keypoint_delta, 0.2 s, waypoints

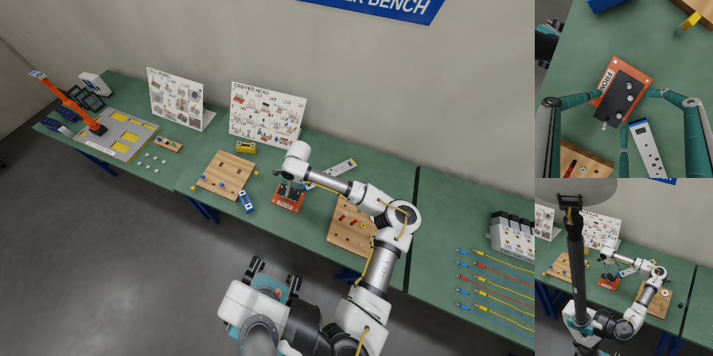R 112 882 409, 1 100 -1, 40 1 92, 93, tips 0 -53 200, 46 27 200, -45 27 200. Base. Camera 972, 0 88 47, 100 0 0

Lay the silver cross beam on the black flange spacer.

R517462510508499492491499509i500500500m500500500 B500500500
